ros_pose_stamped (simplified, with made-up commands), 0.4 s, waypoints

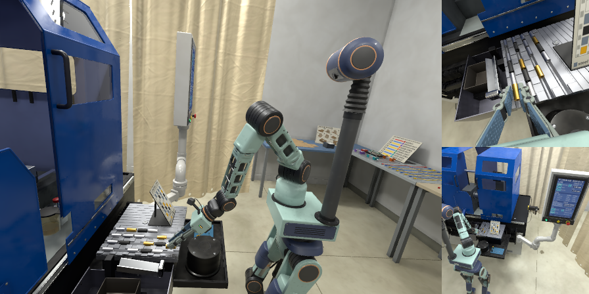R 513 137 896, 69 4 -72, 4 -100 -3, 17. Base. Camera 375 886 1514, -2 -96 -26, -100 0 9
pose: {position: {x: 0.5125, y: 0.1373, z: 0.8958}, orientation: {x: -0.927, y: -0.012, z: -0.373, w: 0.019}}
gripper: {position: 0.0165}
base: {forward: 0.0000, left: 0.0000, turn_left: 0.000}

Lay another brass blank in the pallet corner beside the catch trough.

pose: {position: {x: 0.5139, y: 0.1396, z: 0.8775}, orientation: {x: -0.923, y: -0.026, z: -0.384, w: 0.016}}
gripper: {position: 0.0000}
base: {forward: -0.0001, left: -0.0001, turn_left: 0.000}
